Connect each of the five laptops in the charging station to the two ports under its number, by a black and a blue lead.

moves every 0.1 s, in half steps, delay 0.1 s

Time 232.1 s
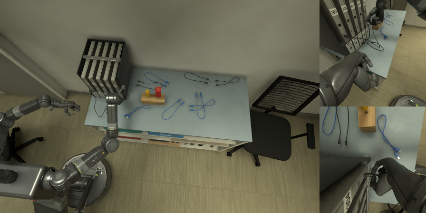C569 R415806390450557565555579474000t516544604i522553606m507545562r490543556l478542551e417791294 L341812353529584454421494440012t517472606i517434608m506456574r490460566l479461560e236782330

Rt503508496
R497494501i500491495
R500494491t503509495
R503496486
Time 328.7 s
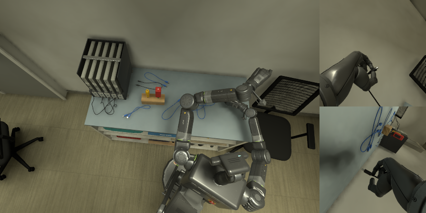C569 R638815392498531595401511495012t517528607i519566609m507544570r490540561l478539556e672802273 L650716379555567551451575455001t518466607i519445607m506455563r489457555l478458551e546746349

Rt500497499r500501503l500500503
Rt500500499i499500500r500500502
hold
hold
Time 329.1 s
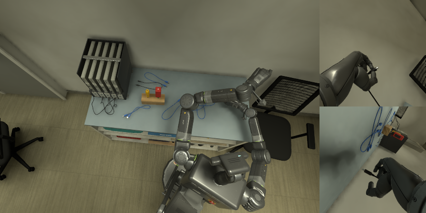C569 R638815392498531595401511495020t517523606i517571608m507544574r490541566l478539560e672802273 L650716379555567551451575455001t518466607i519445607m506455563r489457555l478458551e546746349

Rt500501500i500499500l501500500
hold
hold
R499496493
R499496488
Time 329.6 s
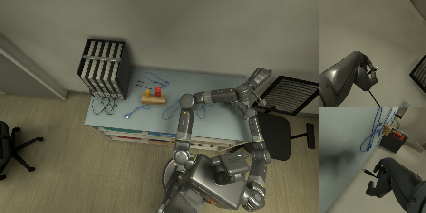C569 R638814392498531595401511495018t517524606i517570608m507544574r490540566l479539560e672802273 L650716379555567551451575455001t518466607i519445607m506455563r489457555l478458551e546746349

R500494482 Lt501494496i501505497
R500494479
R501492478
R500494479
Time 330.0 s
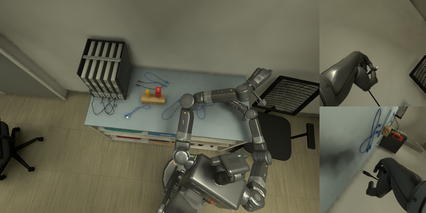C569 R638814388498531595401511495018t517524606i517570608m507544574r490540566l479539560e675803270 L650716379555567551451575455001t518465606i519445607m506455563r489457555l478458551e546746349

R500492482
R501494485
hold
hold
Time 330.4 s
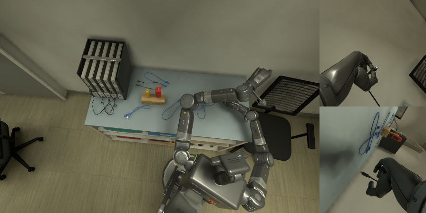C569 R639813386498531595401511495018t517524606i517570608m507544574r490540566l479539560e677803268 L650716379554567551451575455001t518465606i519445607m506455563r489457555l478458551e546746349

hold
R499500506497500505500
R498502517492500511500
R497504523490500515500
R498504521491500513500
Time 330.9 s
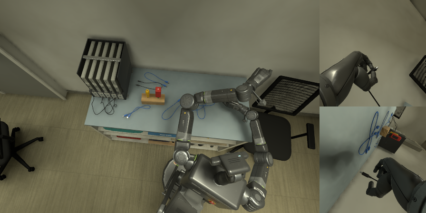C569 R638814389496535594400505494018t517524606i517570608m507544574r490540566l479539560e673803271 L651716379554567551451575455001t518465606i519445607m506455563r489457555l478458551e546746349

R499502511
R500498504498502504500
hold
hold
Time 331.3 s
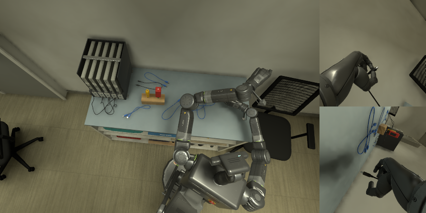C569 R638815391496537593400501495018t517524606i517570608m507544574r490540566l479539560e671802273 L650716379555567551451575455001t518465606i519445607m506455563r489457555l478458551e546745349

R499498497500500500500
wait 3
Rt500502500i500497500
Rt501504500i501495500
Ri501495500
Rt501504500i501495500 Lt500495499i501506497
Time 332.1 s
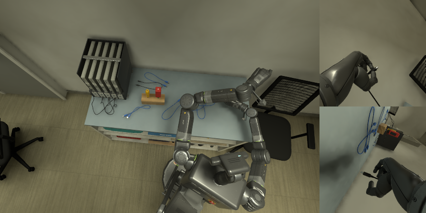C569 R638815391496537593400501495014t517526606i517567608m507544574r490540566l479539560e671802273 L650716379555567551451575455001t518465606i519445607m506455563r489457555l478458551e546745349

Ri500495500
Rt500502500i500495500
Rt500502500i501495500
Rt500503500i501495500
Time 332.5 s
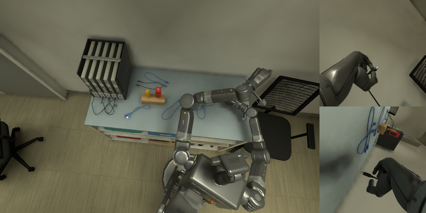C569 R638815391496537593400501495007t518530606i518560608m507544574r490540566l479539560e671802273 L650716379555567551451575455001t518466607i519445608m506455563r489457555l478458551e546746349

Rt500504500i501495500
Rt500504500i500495500
Rt500504500i500495500
Rt499504500i500495500
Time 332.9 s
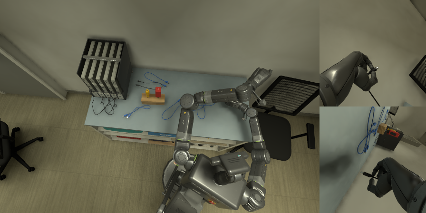C569 R638815391496537593400501495001t518534607i519555608m507544574r490540566l479539560e671802273 L650716379555567551451575455001t518466607i519445608m506455563r489457555l478458551e546746349

Rt500503500
Rt500502498i501497498
Rt501507496i502492495m500500498r500500498l500501498
Rt501511493i502488492m500500497r500500497l501500497
